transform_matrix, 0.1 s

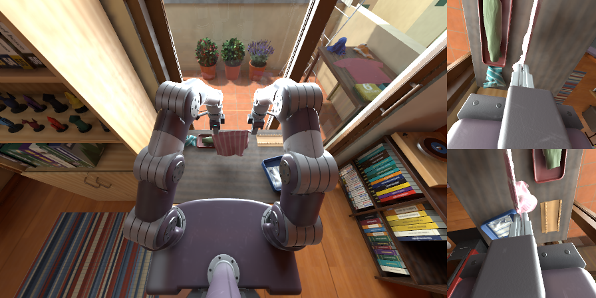R 523 -163 267, -1 1 -100, 100 0 -1, 3. L 524 40 266, 1 0 -100, -100 0 -1, 2. Base. Head 0 57. Camera 14 -1 893, 54 0 -84, 0 -100 0
right matrix: 0.001 1.000 -0.007 0.523 1.000 -0.001 0.007 -0.163 0.007 -0.007 -1.000 0.267; gripper: 0.003
left matrix: 0.002 -1.000 0.007 0.524 -1.000 -0.002 -0.005 0.040 0.005 -0.007 -1.000 0.266; gripper: 0.002
base: 0.000 0.000 0.000
head: 0.000 1.001

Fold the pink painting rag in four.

right matrix: 0.001 1.000 -0.006 0.525 1.000 -0.001 0.003 -0.167 0.003 -0.006 -1.000 0.265
left matrix: 0.002 -1.000 0.008 0.527 -1.000 -0.002 0.002 0.044 -0.002 -0.008 -1.000 0.264; gripper: 0.003
head: -0.002 1.001
